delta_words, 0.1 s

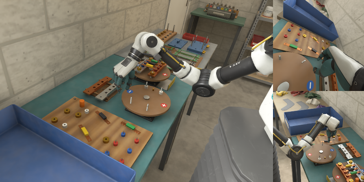R 3 496 736, 0 100 -1, -75 -1 -66, 15, tips 15 26 125, 16 68 126, 6 43 73, -10 40 66, -22 39 59. Base. Camera 598, 7 56 82, 99 -12 0

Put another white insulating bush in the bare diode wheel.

R left 54 down 12 near 21 cw 16 close 1t500500500i500500500m500501501r500500500l500500500 B500500500
